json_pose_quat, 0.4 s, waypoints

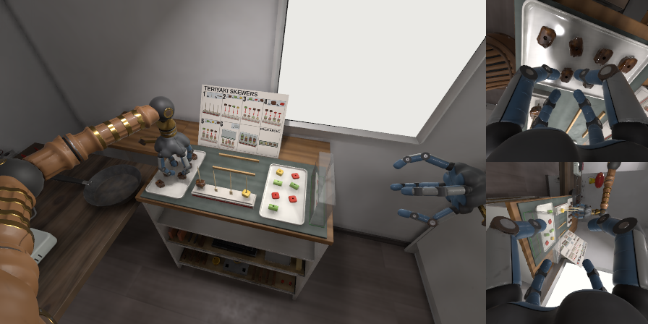R 562 -391 261, 12 94 -33, 73 14 67, 112, tips 0 -66 179, 66 0 179, 0 66 178, -66 0 178. L 732 358 79, 0 0 -100, 57 82 0, 46, tips 0 33 178, 33 0 179, 0 -33 179, -33 0 179. Base. Head 7 45. Camera 118 9 759, 70 9 -71, 12 -99 0
{"right": {"position": [0.562, -0.391, 0.261], "rotation": [0.187, -0.359, -0.732, -0.549], "gripper": 0.112, "thumb": [0.000, -0.066, 0.179], "index": [0.066, 0.000, 0.179], "middle": [0.000, 0.066, 0.178], "ring": [-0.066, 0.000, 0.178]}, "left": {"position": [0.732, 0.358, 0.079], "rotation": [0.001, -0.299, -0.954, 0.000], "gripper": 0.046, "thumb": [0.000, 0.033, 0.178], "index": [0.033, 0.000, 0.179], "middle": [0.000, -0.033, 0.179], "ring": [-0.033, 0.000, 0.179]}, "base": [0.000, 0.000, 0.000], "head": [0.121, 0.779]}

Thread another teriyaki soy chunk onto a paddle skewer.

{"right": {"rotation": [0.188, -0.359, -0.731, -0.549], "thumb": [0.000, -0.065, 0.179], "index": [0.066, 0.000, 0.178]}, "left": {"position": [0.731, 0.356, 0.032], "rotation": [0.000, -0.271, -0.963, -0.001], "ring": [-0.034, 0.000, 0.179]}}
